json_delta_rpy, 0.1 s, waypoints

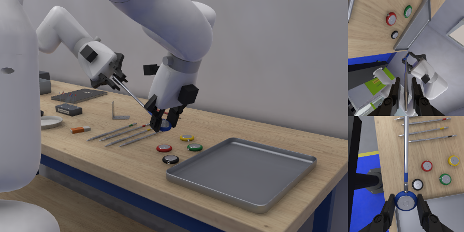R 513 -18 132, -1 40 -91, 100 3 0, 44. L 507 187 199, 3 -92 -39, 65 -28 71, 22. Camera -8 -685 388, 61 74 -28, 77 -64 0

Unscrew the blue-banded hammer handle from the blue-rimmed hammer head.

{"right": {"position": {"x": 0.2, "y": -0.2, "z": 0.3}, "rotation": {"roll": 0.1, "pitch": 0.0, "yaw": 0.5}, "grip": 0.38}, "left": {"position": {"x": -1.0, "y": -0.1, "z": 1.2}, "rotation": {"roll": 1.8, "pitch": -17.3, "yaw": -7.6}}}
